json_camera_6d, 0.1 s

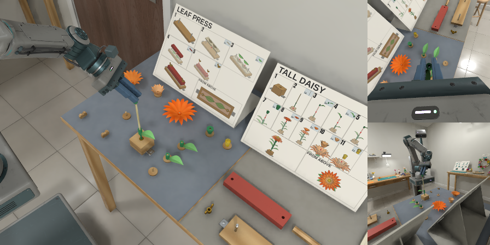R -142 -77 1008, 69 60 42, -29 75 -60, 12. Camera 1793, 0 -63 -78
{"arm": {"position": [-0.142, -0.077, 1.008], "rotation": [0.669, -0.292, -0.683, -0.287, 0.746, -0.601], "gripper": 0.012}}

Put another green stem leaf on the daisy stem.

{"arm": {"position": [-0.141, -0.070, 1.017], "rotation": [0.664, -0.293, -0.688, -0.295, 0.743, -0.601], "gripper": 0.007}}
